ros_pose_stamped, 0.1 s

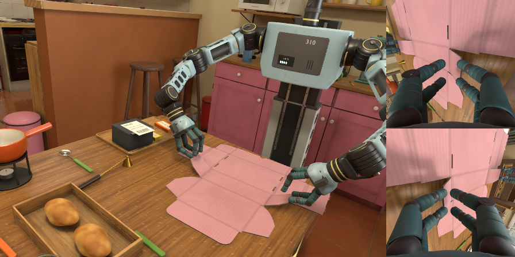R 556 -165 62, 0 66 -75, 0 75 66, 3, tips 19 -13 129, 19 7 128, -19 7 128, -19 -13 129. L 557 170 60, 0 -66 -75, 1 75 -66, 18, tips 18 18 131, 19 -16 131, -19 -16 131, -19 17 131. Base. Camera 1305 266 521, -79 -47 -39, -55 83 10
right_pose: {position: {x: 0.5555, y: -0.1646, z: 0.0617}, orientation: {x: 0.001, y: 0.935, z: 0.355, w: 0.001}}
right_gripper: {position: 0.0034}
right_thumb: {thumb_x: 0.0185, thumb_y: -0.0128, thumb_z: 0.1288}
right_index: {index_x: 0.0186, index_y: 0.0068, index_z: 0.1281}
right_middle: {middle_x: -0.0186, middle_y: 0.0072, middle_z: 0.1283}
right_ring: {ring_x: -0.0186, ring_y: -0.0131, ring_z: 0.1289}
left_pose: {position: {x: 0.5570, y: 0.1702, z: 0.0601}, orientation: {x: 0.002, y: 0.936, z: -0.352, w: 0.003}}
left_gripper: {position: 0.0178}
left_thumb: {thumb_x: 0.0184, thumb_y: 0.0179, thumb_z: 0.1310}
left_index: {index_x: 0.0186, index_y: -0.0161, index_z: 0.1310}
left_middle: {middle_x: -0.0186, middle_y: -0.0161, middle_z: 0.1310}
left_ring: {ring_x: -0.0186, ring_y: 0.0175, ring_z: 0.1309}
base: {forward: 0.0000, left: 0.0000, turn_left: 0.000}

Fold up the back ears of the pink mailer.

right_pose: {position: {x: 0.5554, y: -0.1379, z: 0.0772}, orientation: {x: 0.000, y: 0.933, z: 0.360, w: -0.001}}
right_gripper: {position: 0.0023}
right_thumb: {thumb_x: 0.0185, thumb_y: -0.0112, thumb_z: 0.1288}
right_index: {index_x: 0.0186, index_y: 0.0078, index_z: 0.1281}
right_middle: {middle_x: -0.0186, middle_y: 0.0080, middle_z: 0.1282}
right_ring: {ring_x: -0.0186, ring_y: -0.0094, ring_z: 0.1284}
left_pose: {position: {x: 0.5560, y: 0.1429, z: 0.0768}, orientation: {x: 0.002, y: 0.934, z: -0.358, w: 0.001}}
left_gripper: {position: 0.0089}
left_thumb: {thumb_x: 0.0185, thumb_y: 0.0122, thumb_z: 0.1295}
left_index: {index_x: 0.0186, index_y: -0.0096, index_z: 0.1290}
left_middle: {middle_x: -0.0186, middle_y: -0.0096, middle_z: 0.1290}
left_ring: {ring_x: -0.0186, ring_y: 0.0109, ring_z: 0.1286}
base: {forward: -0.0001, left: -0.0002, turn_left: 0.000}
